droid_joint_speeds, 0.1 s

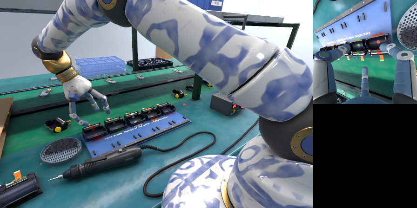R joints -22 56 -4 61 -14 81 -16, 583 114 94, -18 -38 -91, 73 57 -38, 80, tips 0 -48 147, 42 24 147, -42 24 147. Torso joints 480. Base. Camera 41 283 399, 69 -57 -44, -63 -78 3

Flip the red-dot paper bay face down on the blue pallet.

[-0.29, 0.40, 0.01, -0.54, -0.39, 0.47, -0.60, 0.44, 0.000, 0.000, 0.000, 0.000, 0.000, 0.000, 0.000, 0.000, 0.000, 0.000, 0.000, 0.000, 0.00]
